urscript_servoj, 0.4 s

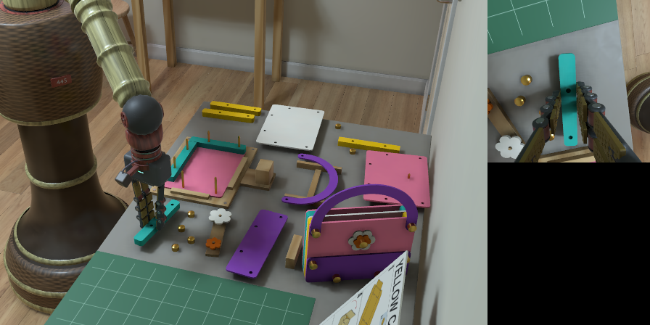R joints 1 74 12 37 0 57 -121, 846 -18 44, -1 1 -100, -87 -49 0, 23. Torso joints 357. Base. Camera 1889 -445 973, -69 44 -57, 54 84 0
servoj([0.0248, 1.2971, 0.2146, 0.6393, 0.0066, 0.9891, -2.1088])
rq_move(210)
set_torso([0.357])
set_base([0.000, 0.000, 0.0000])

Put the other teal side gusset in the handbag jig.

servoj([-0.0301, 1.0978, 0.2978, 0.8130, 0.0015, 0.9373, -1.5511])
rq_move(215)
set_base([0.000, 0.000, -0.0003])
